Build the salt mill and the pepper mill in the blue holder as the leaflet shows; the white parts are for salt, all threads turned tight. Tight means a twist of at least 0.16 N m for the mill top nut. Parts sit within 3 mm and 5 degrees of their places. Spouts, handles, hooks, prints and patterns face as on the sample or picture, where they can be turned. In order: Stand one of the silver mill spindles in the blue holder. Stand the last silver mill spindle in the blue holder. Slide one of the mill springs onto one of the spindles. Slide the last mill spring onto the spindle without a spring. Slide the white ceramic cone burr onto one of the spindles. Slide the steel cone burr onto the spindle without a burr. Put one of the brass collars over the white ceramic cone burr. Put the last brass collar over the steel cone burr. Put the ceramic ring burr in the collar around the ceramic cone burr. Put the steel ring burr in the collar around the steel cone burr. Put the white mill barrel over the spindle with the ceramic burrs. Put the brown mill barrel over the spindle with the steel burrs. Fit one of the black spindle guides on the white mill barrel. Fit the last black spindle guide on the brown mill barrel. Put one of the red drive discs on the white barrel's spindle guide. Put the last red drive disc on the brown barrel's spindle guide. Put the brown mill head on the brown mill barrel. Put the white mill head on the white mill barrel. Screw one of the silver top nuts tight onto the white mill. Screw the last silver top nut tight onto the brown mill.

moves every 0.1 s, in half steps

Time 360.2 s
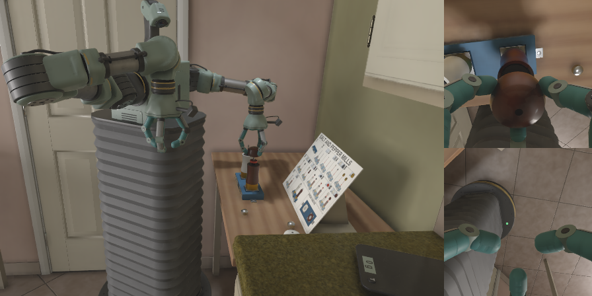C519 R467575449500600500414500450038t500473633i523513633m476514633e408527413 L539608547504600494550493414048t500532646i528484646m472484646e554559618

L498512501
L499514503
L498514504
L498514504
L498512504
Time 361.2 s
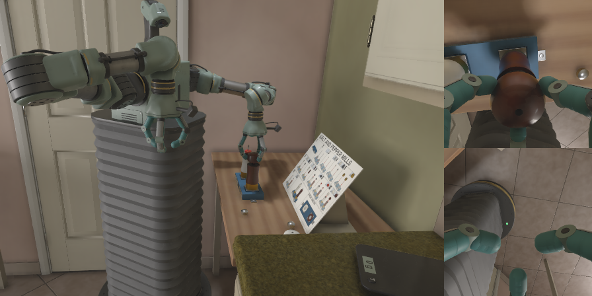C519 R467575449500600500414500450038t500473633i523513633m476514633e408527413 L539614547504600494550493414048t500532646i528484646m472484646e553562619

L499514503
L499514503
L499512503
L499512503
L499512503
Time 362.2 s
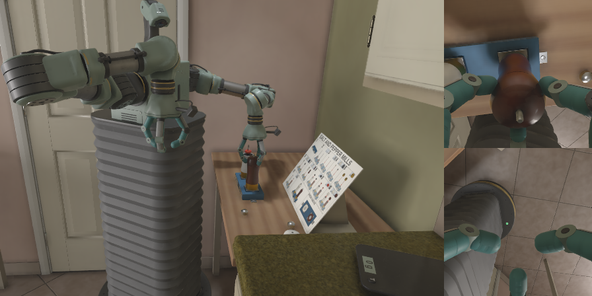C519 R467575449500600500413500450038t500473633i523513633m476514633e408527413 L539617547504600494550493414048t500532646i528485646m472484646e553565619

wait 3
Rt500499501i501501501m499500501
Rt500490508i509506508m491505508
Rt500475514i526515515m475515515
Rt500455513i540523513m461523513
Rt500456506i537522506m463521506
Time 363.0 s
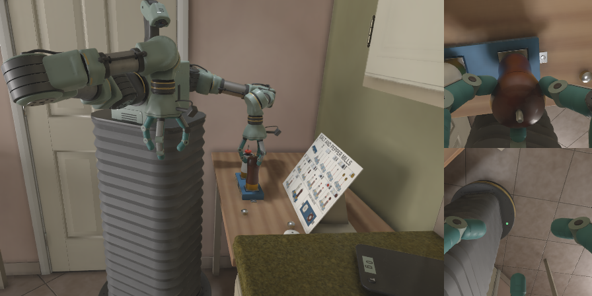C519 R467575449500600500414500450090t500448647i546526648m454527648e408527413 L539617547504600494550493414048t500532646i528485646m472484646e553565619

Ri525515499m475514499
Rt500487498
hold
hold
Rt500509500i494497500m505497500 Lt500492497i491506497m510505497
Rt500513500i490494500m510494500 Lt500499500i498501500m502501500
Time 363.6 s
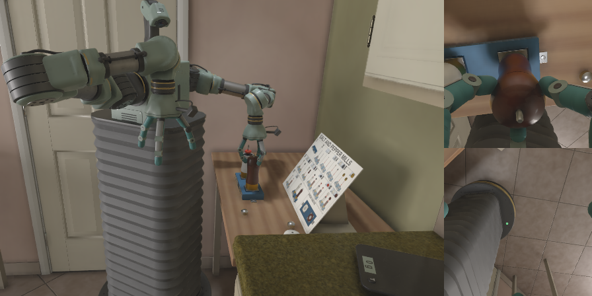C519 R467575449500600500413500450142t500420647i570540647m430540647e408527413 L539617547504600494550493414048t500532646i528484646m472484646e553565619

Ri490494500 Lt500501500i501499500m499499500
Rt500508499i491495499m508495499 Lt500502500i502499500m498499500
Rt500506499i491495499m509495499 Lt500503500i503499500m497498500
Rt500505500i491494500m509495500 Lt500507500i505497500m495497500
Rt500505500i490494500m510494500 Li505497500m495497500
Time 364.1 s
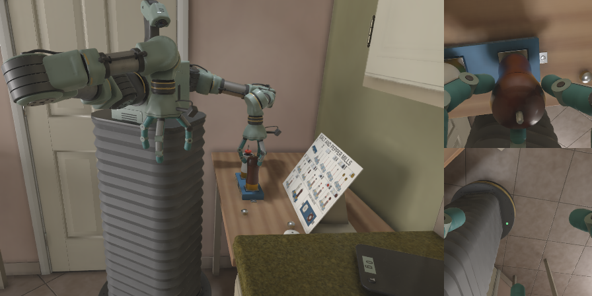C519 R467575449500600500413500450110t500436646i554531646m446531647e408527413 L539618547504600494550493414057t500536647i531483646m468481646e553565619

Rt500506500i489494500m510494500 Lm497498500
Rt500508500i490494500m510494500
Rt500508500i490494500m510494500
Rt500508500i491494500m510494500
Rt500508500i496498500m504498500
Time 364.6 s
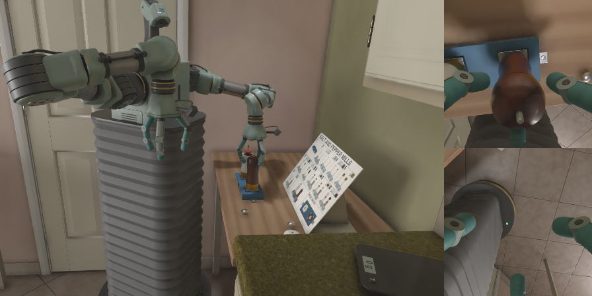C519 R467575449500600500414500450080t500446646i539522647m460523647e408527413 L539618547504600494550493414065t500540646i535480646m465480646e553565619

Rt500508500i496498500m505498500
Rt500511500
Rt500502500i494497499m506497499
Rt500501500i499499500m501499500
Rt500501500i498499500m502499500
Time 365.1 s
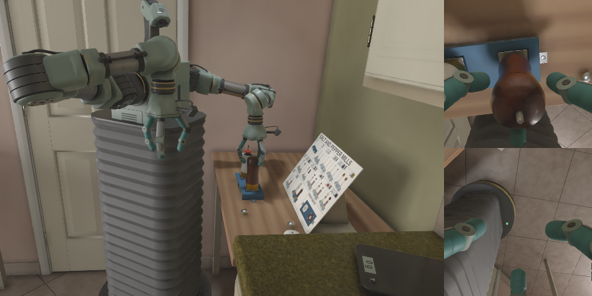C519 R467575449500600500413500450066t500455646i534519646m466520646e408527413 L539618547504600494550493414065t500540646i535480646m465480646e553565619

Rt500507499i495497499m505497499
R500496500t500504500i501501500m499500500 L497488502
R505494494500498500500 L497466502
R515500480500496500500 L498438504
R527524462500490500500 L498412508
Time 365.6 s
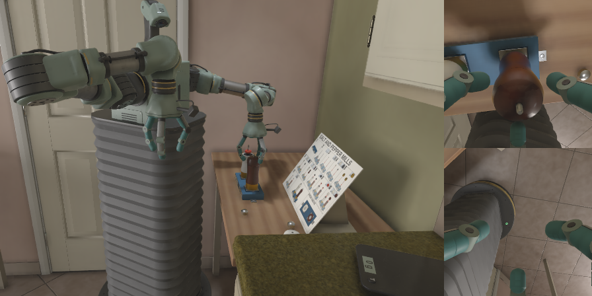C519 R468574448500600500414500449064t500460646i534520646m466520646e408527413 L539614547504600494550493414065t500540646i535480646m465480646e553562619

R538550445500484500500 L496394519501500502500
R545576435500478500500 L490382538504500502500
R549590430499476498500 L487378555506500505500
R548598431497476499500 L481378568508500504500
R545602435497476499500 L481384576508500504500
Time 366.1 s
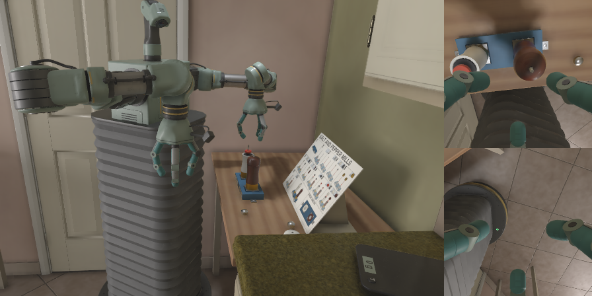C519 R477589435500600501422500438064t500459646i535520646m465520646e411532412 L537591554502600496550496414065t500540646i535480646m465480646e554547623

R543602439499478498500 L478392578508500504500
R537598448499482498500 L482412573
R529584461499488498500 L483442560
R519564475 L489470544
R510536486
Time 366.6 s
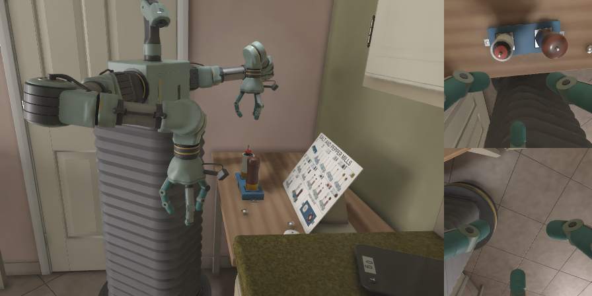C519 R485608425500600500429500429064t500459646i535520646m465520646e417538411 L534575568500600499550499414065t500540646i535480646m465480646e550536633

L496494512
hold
hold
hold
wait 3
R499496506
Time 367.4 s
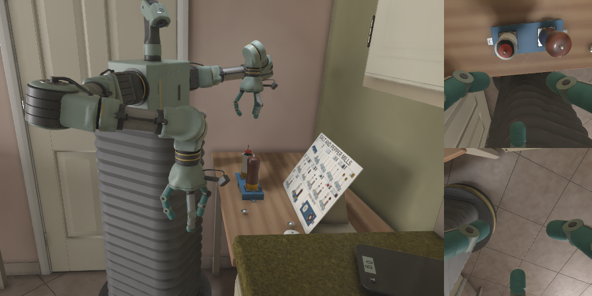C519 R485610424500600500430500429064t500459646i535520646m465520646e417539411 L534574569500600500550500414065t500540646i535480646m465480646e550535634

hold
hold
hold
hold
B500496506
B502488518
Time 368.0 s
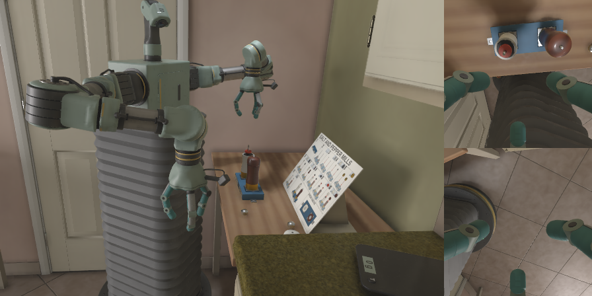C519 R486610424500600500430500429064t500459646i535520646m465520646e418539411 L534575569500600499551500414065t500540646i535480646m465480646e549535635

B504478533
B505469546
B506461558
B508454567
B509450573
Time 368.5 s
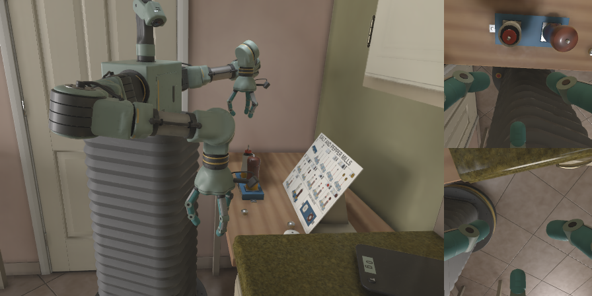C519 R504610419500600500444500417064t500459646i535520646m465520646e440539393 L526575570500600500565499424065t500540646i535480646m465480646e530535637

B510450575
B510451575
B509453570
B507458563
B506465553
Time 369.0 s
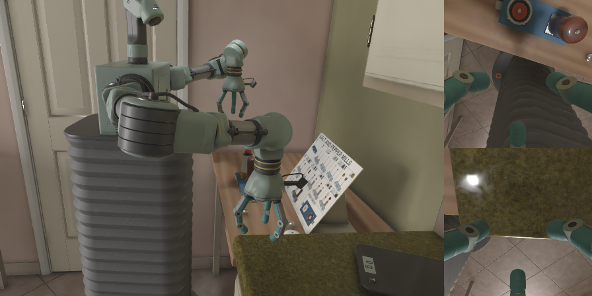C519 R533610416500600500467500406064t500459646i535520646m465520646e477539375 L515575567500600500583500444065t500540646i535480646m465480646e500535634

B505474540
B503483526
B501493512
B499497510
B497497519
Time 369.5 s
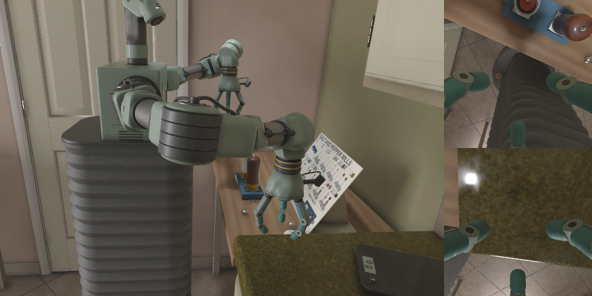C519 R543610418500600500476500403064t500459646i535520646m465520646e491539372 L511575567500600500587500451065t500540646i535480646m465480646e490536632

B494494535
B492491549
B491488561
B490486569
B489485573
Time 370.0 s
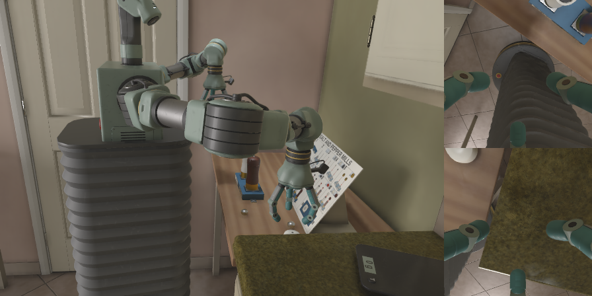C519 R553610435500600500494500400064t500459646i535520646m465520646e511539380 L494574576500600500595499468065t500540646i535480646m465480646e463535635

B489485575
B490486573
B491488568
B492489559
B493491548
